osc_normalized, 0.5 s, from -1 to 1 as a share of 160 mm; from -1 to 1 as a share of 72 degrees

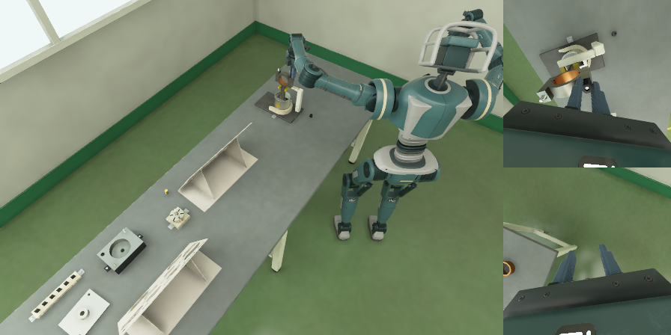R 636 -350 328, 37 1 -93, 0 -100 -1, 44. L 399 559 284, 1 0 -100, -92 -38 -1, 17. Base. Camera -1045 747 1409, 59 2 -81, 2 -100 -1

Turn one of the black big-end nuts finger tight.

[0.000, 0.000, 0.000, 0.000, 0.000, 0.000, 0.20, 0.004, -0.002, -0.001, 0.003, 0.000, -0.804, 0.79, 0.000, 0.000, 0.000]
